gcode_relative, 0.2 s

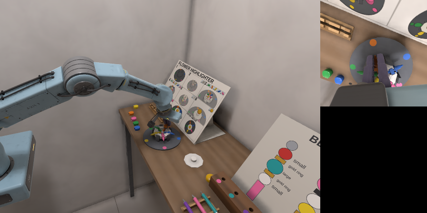R 773 2 55, 29 19 -94, 56 -83 0, 8. Base. Camera 403 -667 596, 38 77 -51, 90 -43 3

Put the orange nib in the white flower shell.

G91 G1 X-0.4 Y-0.4 Z-3.2 A0.0 B0.0 C0.0 S5.2
